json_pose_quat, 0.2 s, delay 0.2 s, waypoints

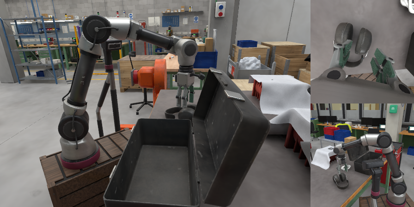R 496 388 1109, 0 1 -100, 35 -93 -1, 64. Camera 1144 -241 1453, -76 53 -37, 58 81 -3
{"arm": {"position": [0.496, 0.388, 1.109], "rotation": [0.003, -0.984, -0.180, 0.000], "gripper": 0.064}}

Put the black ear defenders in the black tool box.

{"arm": {"position": [0.506, 0.386, 1.054]}}
